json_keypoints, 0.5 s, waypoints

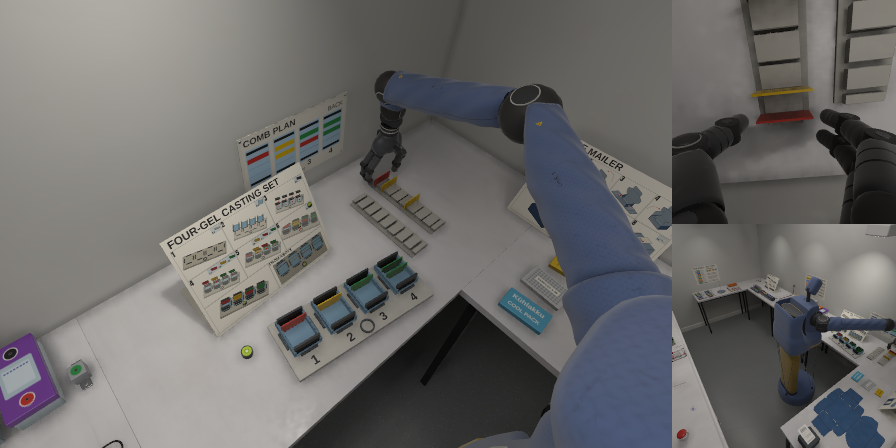R 949 -577 50, -1 0 -100, 3 100 0, 93, tips 0 -59 177, 15 57 178, -15 57 178. Base. Camera 196 169 1001, 51 -38 -77, -55 -83 5
{"arm": {"points": [950.0, -576.5, 170.4, 947.5, -633.4, 50.7, 950.5, -520.6, 50.2], "thumb": [0.0, -58.5, 176.8], "index": [15.2, 56.9, 178.0], "middle": [-15.2, 56.8, 178.4]}, "base": [0.0, 0.0, 0.000]}

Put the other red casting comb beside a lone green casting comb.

{"arm": {"points": [950.6, -576.3, 167.2, 948.3, -633.6, 47.4, 951.3, -520.0, 47.0], "thumb": [0.0, -58.9, 176.8], "index": [15.2, 57.3, 178.0], "middle": [-15.2, 57.2, 178.4]}}
